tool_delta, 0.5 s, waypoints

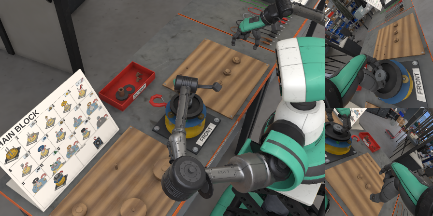R 330 943 1103, -1 100 0, -97 -1 24, 47, tips 15 4 124, 15 89 126, 7 43 74, -10 40 66, -21 39 59. L 94 1010 869, -1 100 0, -6 0 -100, 32, tips 15 -22 124, 24 -68 125, 6 -70 126, -10 -42 56, -22 -42 51. Base. Camera 2048, 0 77 63, 100 0 0

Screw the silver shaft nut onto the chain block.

R500499500500500500501t500500500i500500500m500500500r500500500l500500500 L501502502500501622485t502483496i499507498m500510497r499500500l501501500 B500500500
